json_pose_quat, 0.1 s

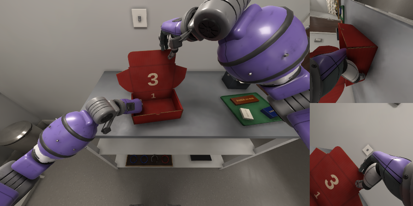R 583 -47 284, 45 4 -89, 78 46 42, 30, tips 15 25 124, 21 69 126, 4 69 126, -13 70 122. L 531 112 22, 71 20 -68, -17 98 12, 4, tips 14 -38 123, 21 -58 124, 4 -57 125, -12 -56 122. Base. Head 0 48. Camera 178 0 443, 67 0 -74, 0 -100 0
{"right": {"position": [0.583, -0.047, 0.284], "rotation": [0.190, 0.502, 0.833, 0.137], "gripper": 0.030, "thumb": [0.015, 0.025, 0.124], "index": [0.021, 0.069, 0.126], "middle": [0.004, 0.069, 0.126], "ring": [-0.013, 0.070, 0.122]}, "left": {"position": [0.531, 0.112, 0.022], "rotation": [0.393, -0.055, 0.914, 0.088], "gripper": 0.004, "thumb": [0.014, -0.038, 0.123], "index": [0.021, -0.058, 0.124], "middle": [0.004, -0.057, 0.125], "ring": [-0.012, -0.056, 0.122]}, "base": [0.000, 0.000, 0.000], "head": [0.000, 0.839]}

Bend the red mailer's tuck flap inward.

{"right": {"position": [0.602, -0.031, 0.300], "rotation": [0.162, 0.569, 0.792, 0.151], "thumb": [0.015, 0.024, 0.125], "middle": [0.004, 0.070, 0.126]}, "left": {"position": [0.533, 0.114, 0.017], "rotation": [0.399, -0.055, 0.911, 0.090], "gripper": 0.000, "thumb": [0.016, -0.063, 0.112], "index": [0.021, -0.048, 0.120], "middle": [0.004, -0.049, 0.122], "ring": [-0.012, -0.052, 0.120]}}
